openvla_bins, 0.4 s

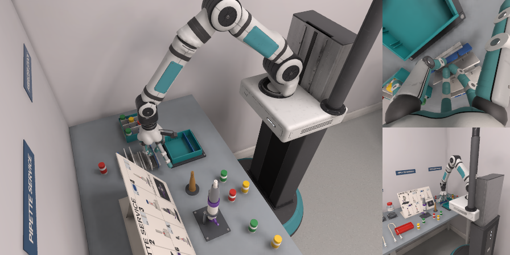R -162 98 1164, 0 70 71, -92 28 -28, 9, tips 0 -12 147, 113 -36 129, 8 10 147, -8 11 147, -113 -37 129. Base. Camera 947, 0 -71 -71

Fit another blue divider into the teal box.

128 133 134 128 128 128 0 128 132 129 128 128 128 125 124 129 131 124 128 128 128 128 128 128 128
